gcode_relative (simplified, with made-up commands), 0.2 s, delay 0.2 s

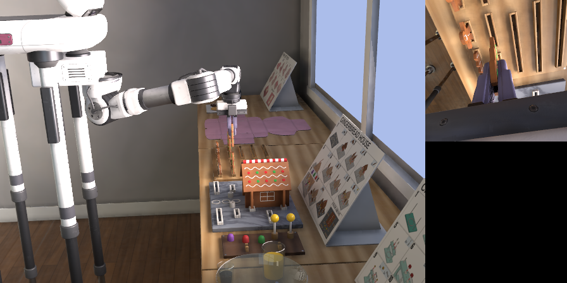R 669 221 953, 0 1 -100, 100 2 0, 7. Base. Camera 589 -1731 1529, 0 95 -30, 100 -1 -4

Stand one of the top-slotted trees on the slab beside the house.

G91 G1 X8.6 Y-43.8 Z9.6 A0.4 B0.6 C0.0 S3.8
